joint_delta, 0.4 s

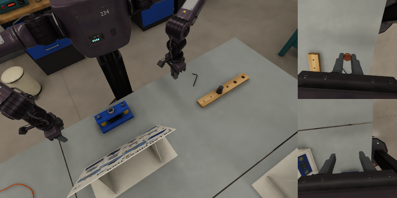R joints 113 83 -126 120 -77 -4 31, 359 -366 123, 0 0 -100, -100 -8 0, 60. L joints 120 68 -129 136 -75 0 68, 328 261 155, 0 0 -100, -100 -8 0, 18. Torso joints 822. Base. Camera 817 -53 856, -51 16 -85, 43 90 -9

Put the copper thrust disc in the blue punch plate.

R501501501501498501501500 L456300570500553533694482 T499 B500500500
